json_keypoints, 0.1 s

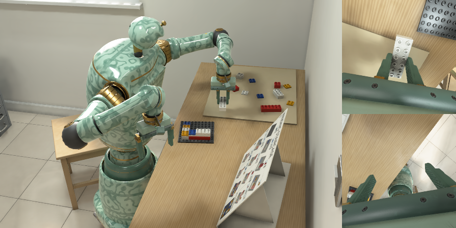R 404 -410 234, 0 0 -100, -55 -83 -1, 110. L 451 185 87, 0 0 -100, -96 -30 0, 31. Base. Camera 971 -1417 1144, -37 74 -56, 91 42 -5
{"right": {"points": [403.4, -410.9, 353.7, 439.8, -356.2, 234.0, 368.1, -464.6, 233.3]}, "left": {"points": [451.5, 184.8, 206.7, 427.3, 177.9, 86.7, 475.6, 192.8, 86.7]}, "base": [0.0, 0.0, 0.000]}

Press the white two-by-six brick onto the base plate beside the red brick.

{"right": {"points": [403.3, -411.1, 353.6, 439.8, -356.3, 234.1, 368.1, -464.7, 233.2]}, "left": {"points": [440.1, 131.8, 206.3, 420.8, 125.0, 86.4, 458.6, 137.2, 86.2]}, "base": [0.2, 0.2, -0.001]}
